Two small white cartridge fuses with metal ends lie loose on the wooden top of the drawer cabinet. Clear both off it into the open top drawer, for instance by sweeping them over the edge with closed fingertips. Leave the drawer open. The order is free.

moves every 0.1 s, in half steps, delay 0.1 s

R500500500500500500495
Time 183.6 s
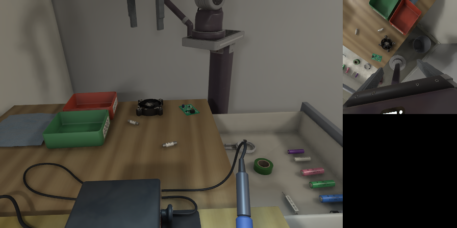C529 R479534466500600500421500561110e525429482

R501504494
R504510482500500500479
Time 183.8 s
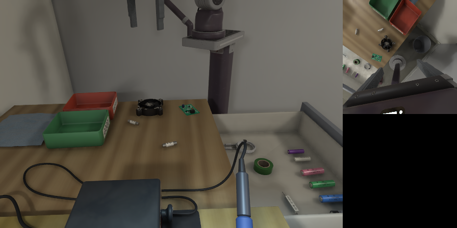C529 R479534466500600500421500561107e525429482

R508520465500504500500
R511534443500510500480
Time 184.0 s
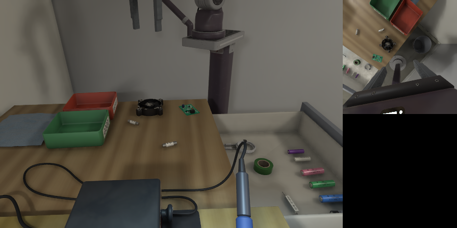C529 R480537462500600500422500562089e523429479

R515544425500514500500
R519550412498518500479
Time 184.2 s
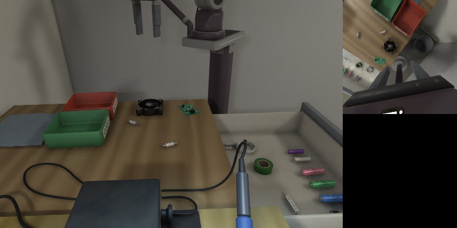C529 R481542454500600501425499566069e519430474

R519552408498522500500
R520554406498522500483
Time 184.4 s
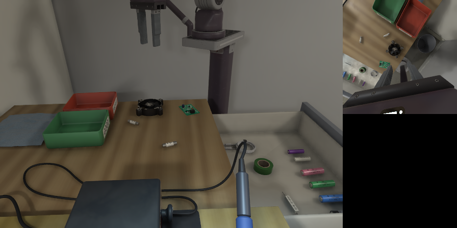C529 R483546446500600501429500571048e518431471

R520554406498522500500
R522554406498522500500
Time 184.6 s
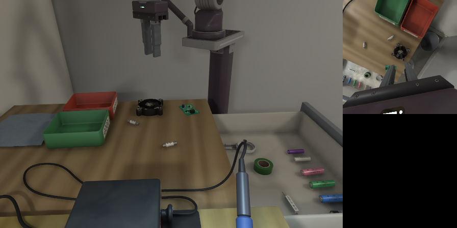C529 R486554434500600501437499578031e513437457

R520554406496522500500
R520554406496522500500
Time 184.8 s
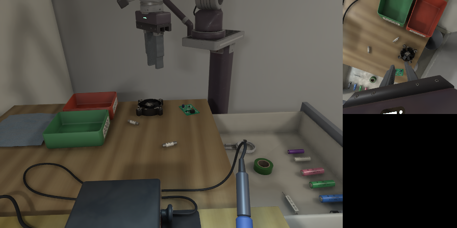C529 R488560424500600501444499583031e513441448

R520556406498522502500
R520558406498524502500
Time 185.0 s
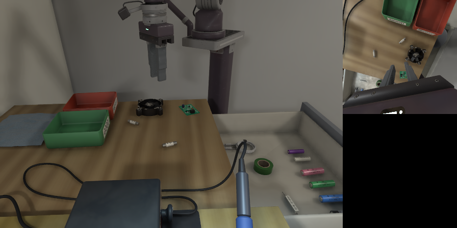C529 R490564416500600501449499586031e513444443

R517558407498522500500
R517562409498522500500
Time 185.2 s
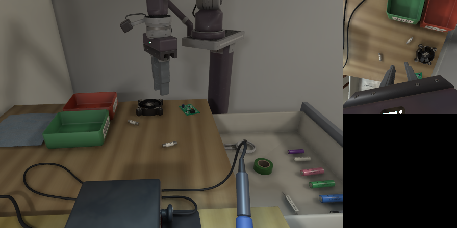C529 R492571406500600501457499590031e514450434

R516564415496520500500
R516564421496518500500
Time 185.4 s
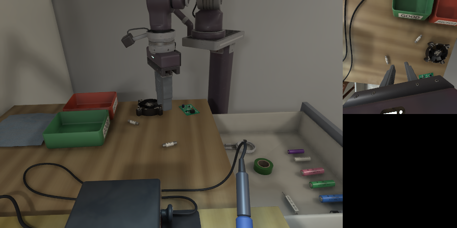C529 R494578396500600501464499593031e516458426

R512558437498512500500
R508552455
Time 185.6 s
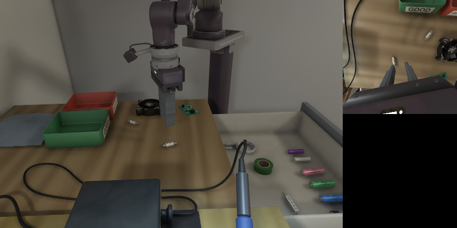C529 R496586387500600501471499596031e517469417

R504542470
R502528486
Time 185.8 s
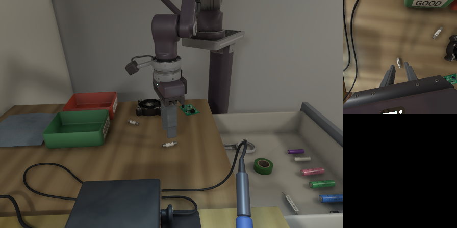C529 R497591384500600501471499596031e517474414

R501516494
hold
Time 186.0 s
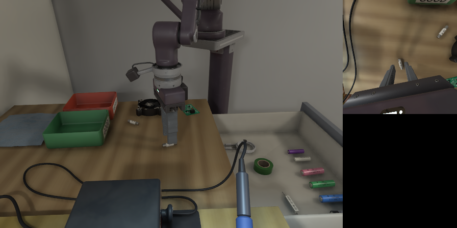C529 R497592383500600501471499596031e517475414

hold
R498502500
R498508502
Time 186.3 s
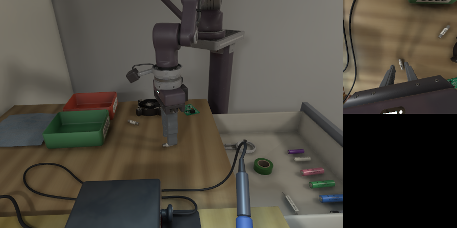C529 R497593383500600500471500596031e517476414

R498514504500498500500
R498520504500496500500
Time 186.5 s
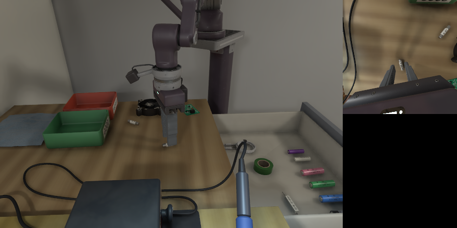C529 R496594383500600500471500596031e517477413

R498524502
R498518500
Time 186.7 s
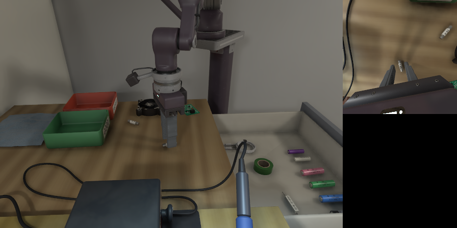C529 R496596384500600500469500595031e516479412

R500512500
hold
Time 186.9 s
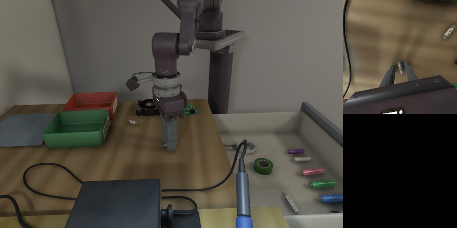C529 R496598384500600500469500595031e516480412

hold
R500500500500500500469
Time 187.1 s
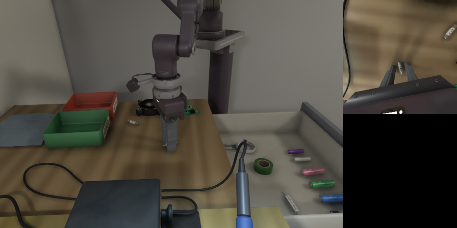C529 R496599383500600500469500595031e516480412

hold
hold
hold
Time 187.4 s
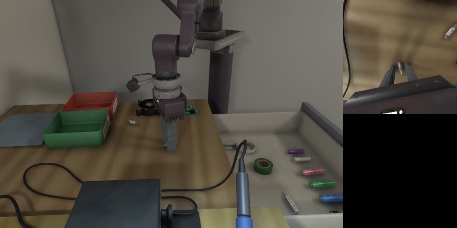C529 R496599383500600500469500595026e516480412

hold
hold
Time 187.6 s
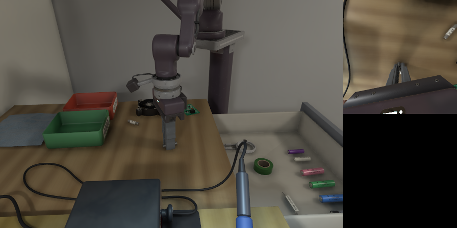C529 R496599383500600500469500595010e516480412

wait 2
R502492500
R508480501
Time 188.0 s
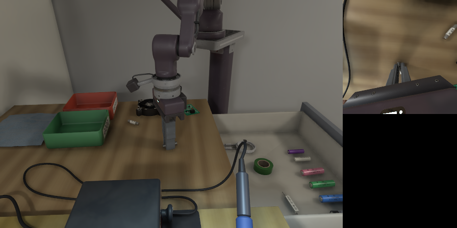C529 R496599384500600500469500595010e516480412

R524470503
R544464505
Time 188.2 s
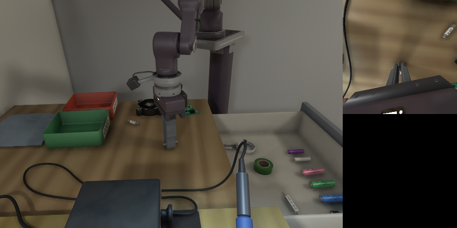C529 R497597384500600500469500595010e517478413

R569464509
R589470513
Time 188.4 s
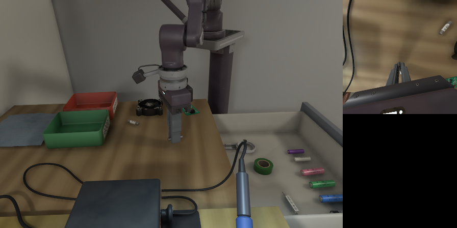C529 R501593384500600500469500595010e521474414

R599480514
R603488513
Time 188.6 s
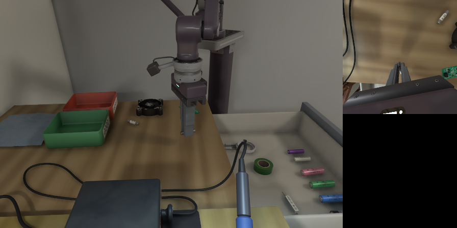C529 R514589386500600500469500595010e533469416

R603500513
R601514512
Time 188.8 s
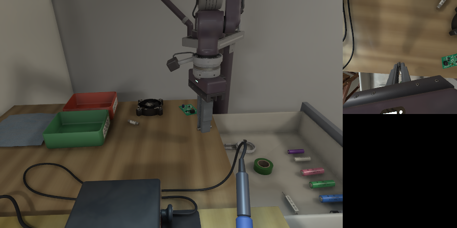C529 R525588387500600500469500595010e542468416

R595534514
R583552514
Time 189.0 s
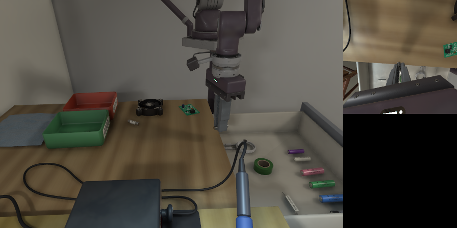C529 R533589389500600500469500595010e546468417

R565572512
R549588510
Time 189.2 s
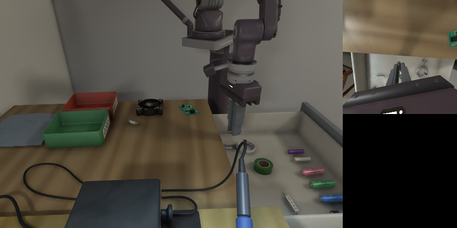C529 R544597391500600501469499595010e556476415

R533596508
R519596506
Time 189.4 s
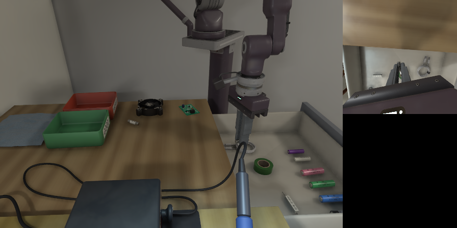C529 R549607392500600501469499595010e559485412

R511590505
R506576503
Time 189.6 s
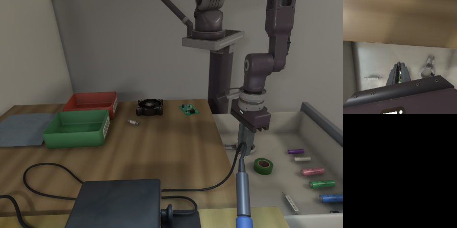C529 R551618392500600501469499595010e560494409

R502562500
R500548500
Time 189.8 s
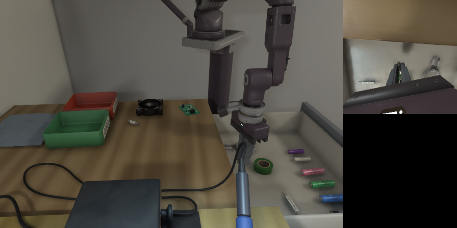C529 R551624392500600501469499595010e560498409

R498532500
R500518500
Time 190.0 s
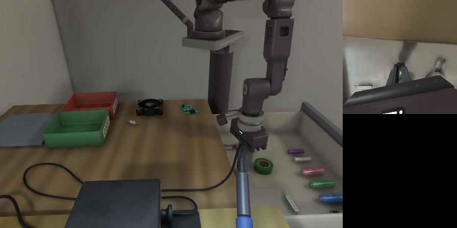C529 R551630392500600501469500595010e560503408

R500508500
hold
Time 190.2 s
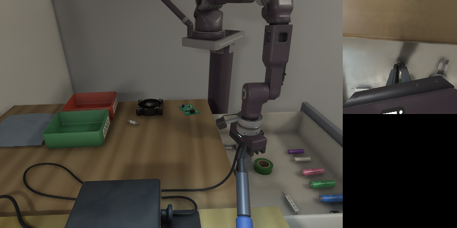C529 R551632393500600500469500595010e560506408

hold
hold
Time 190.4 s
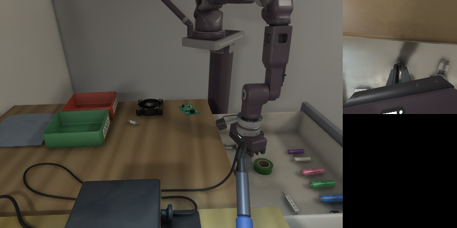C529 R551632392500600500469500595010e560506408

R500500500500500500514
hold
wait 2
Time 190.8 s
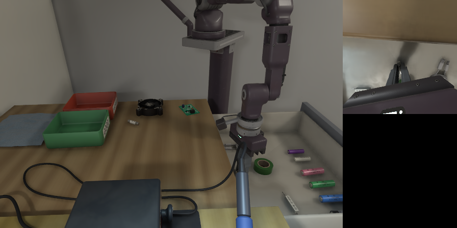C529 R551632392500600500469500595016e560506408

hold
hold
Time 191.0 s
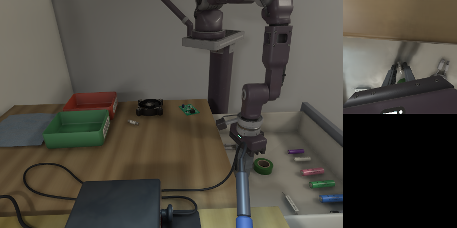C529 R551632392500600500469500595024e560506408

R500494500
R500482500
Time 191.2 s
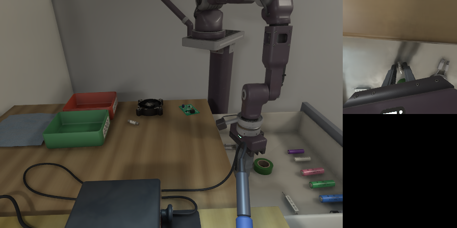C529 R551632392500600500469500595024e560505408

R498464502
R497442506
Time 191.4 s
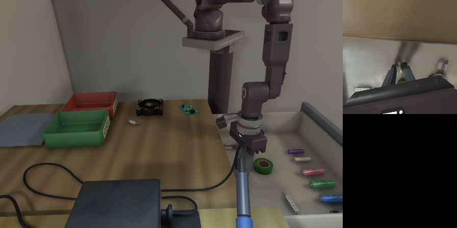C529 R551629392500600500469500595024e560502408

R495422509500504500500
R490408517500512500500
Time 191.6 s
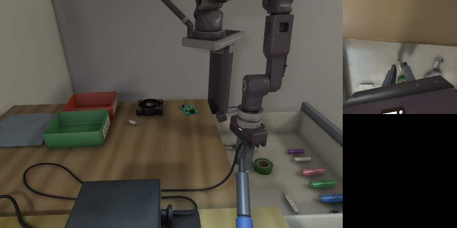C529 R551622393500600500469500595024e560493409

R481402522502518500500
R475402523502524500500
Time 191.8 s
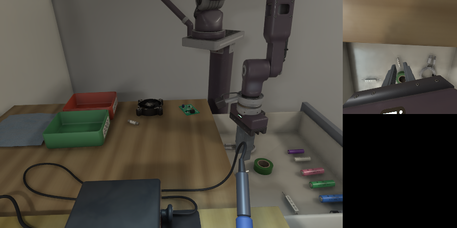C529 R550614394500600499473501596024e559488411

R463406524502528500500
R445418523502528500500
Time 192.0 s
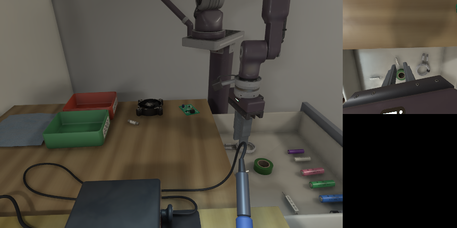C529 R547603397500600499481501598024e557478414

R429436522502528500507
R414450524502528500500
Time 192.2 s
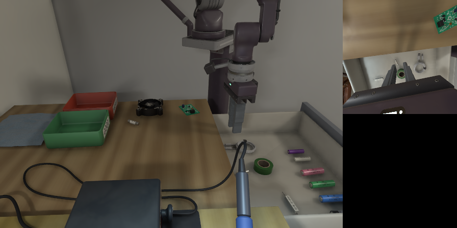C529 R542594399500600499491501600024e553469418

R405464523502528500500
R401476522502528500500
